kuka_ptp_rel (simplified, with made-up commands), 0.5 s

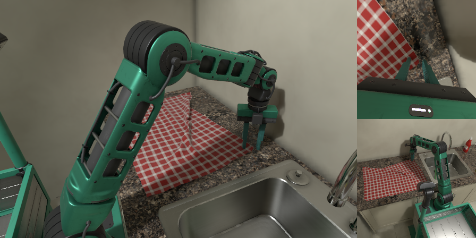R joints -7 28 10 88 11 63 -50, 878 76 926, 0 0 -100, 83 -56 0, 40. Camera 396 -430 1444, 30 81 -51, 92 -38 -5

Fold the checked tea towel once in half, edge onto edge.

PTP_REL {A1 -0.18, A2 -0.32, A3 0.44, A4 1.17, A5 0.00, A6 -0.58, A7 0.68}
GRIP(6.8)
